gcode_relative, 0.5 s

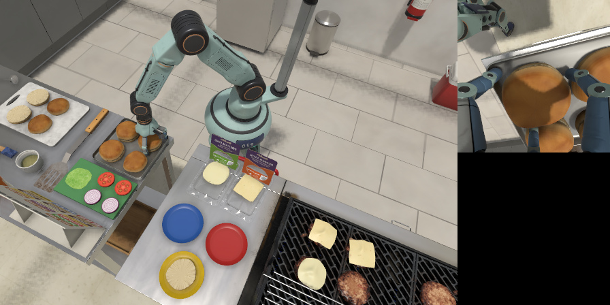R -25 -443 14, -1 0 -100, 2 -100 0, 114, tips 0 -65 146, 56 33 146, -56 32 146. Base. Camera 790 -442 1121, -49 24 -84, 35 93 5

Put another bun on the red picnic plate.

G91 G1 X0.2 Y0.5 Z-1.4 A0.0 B0.0 C0.0 S92.3
M100 (thumb) 0.0 15.2 0.0
M100 (index) -11.3 -6.2 0.0
M100 (middle) 11.9 -6.3 0.1
